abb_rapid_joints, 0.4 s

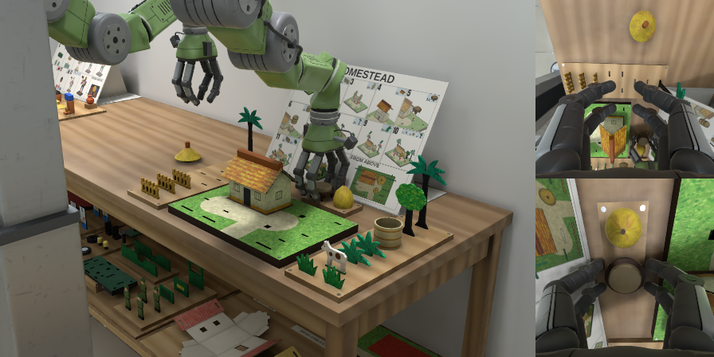R joints -21 28 18 30 27 -91 -132, 564 -15 23, 0 0 -100, -100 0 0, 58, tips 18 -37 147, 18 36 147, -18 36 147, -18 -36 147. L joints 15 -14 58 67 123 145 -72, 472 300 187, 0 0 -100, 100 1 0, 24, tips 19 20 147, 18 -20 147, -18 -20 147, -18 20 146. Torso joints 844. Base. Camera -409 -874 535, 64 68 -35, 73 -69 0
T_ROB_R: MoveAbsJ [-20.8,28.3,18.2,30.1,26.9,-91.3,-132.1], vmax, fine, tool0;
T_ROB_R: g_MoveTo 57.6;
T_ROB_R: Set_thumb [18.4,-37.1,146.5];
T_ROB_R: Set_index [18.4,36.4,146.8];
T_ROB_R: Set_middle [-18.4,36.4,146.8];
T_ROB_R: Set_ring [-18.4,-36.4,146.8];
T_ROB_L: MoveAbsJ [14.7,-13.6,58.1,66.9,122.6,144.6,-71.8], vmax, fine, tool0;
T_ROB_L: g_MoveTo 23.9;
T_ROB_L: Set_thumb [18.8,19.8,146.6];
T_ROB_L: Set_index [18.4,-20.1,146.8];
T_ROB_L: Set_middle [-18.4,-19.7,146.5];
T_ROB_L: Set_ring [-18.4,19.7,146.1];
Set_torso [844.3];
Set_base [0.0,0.0,0.0];

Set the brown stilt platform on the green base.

T_ROB_R: g_MoveTo 42.8;
T_ROB_R: Set_thumb [18.4,-28.9,146.6];
T_ROB_R: Set_index [18.4,28.6,146.8];
T_ROB_R: Set_middle [-18.4,28.6,146.8];
T_ROB_R: Set_ring [-18.4,-28.6,146.8];
T_ROB_L: g_MoveTo 24.4;
T_ROB_L: Set_thumb [18.8,19.7,146.6];
T_ROB_L: Set_index [18.4,-20.2,146.8];
T_ROB_L: Set_middle [-18.4,-19.6,146.4];
T_ROB_L: Set_ring [-18.4,19.6,146.1];
Set_base [-0.1,-0.1,0.0];
